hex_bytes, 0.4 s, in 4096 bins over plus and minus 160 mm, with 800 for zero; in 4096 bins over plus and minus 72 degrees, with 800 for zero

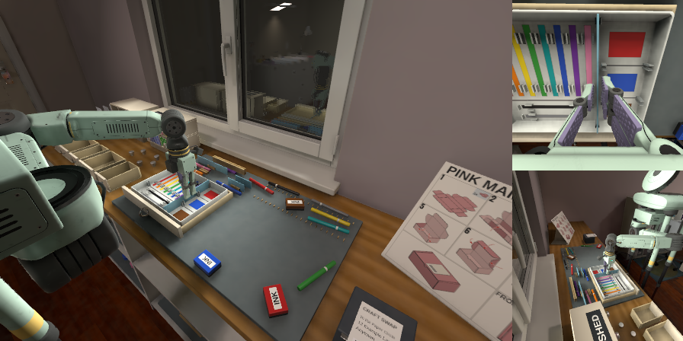R -239 495 647, 1 100 0, 79 -1 -61, 13. Base. Camera 563, 0 54 84, 100 0 0

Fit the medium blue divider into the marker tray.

9AF70E6338028056C6D55800800800
